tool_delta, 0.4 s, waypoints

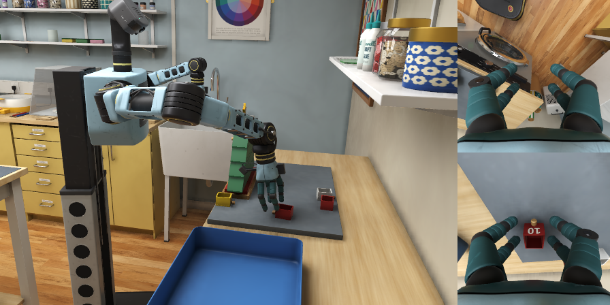R 151 483 1040, 21 97 -8, 35 0 94, 47, tips 18 -32 131, 19 32 131, -19 31 131, -19 -32 131. L -139 336 1686, -1 100 0, -37 0 93, 50, tips 19 33 131, 19 -33 131, -19 -33 131, -19 33 131. Base. Camera 1417, 1 30 95, 100 -2 0

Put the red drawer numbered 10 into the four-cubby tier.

R503500515499500499500t500500500i500501500m500500500r500500500 L500500500500500500499t500500500i500500500m500500500r500500500 B500500500
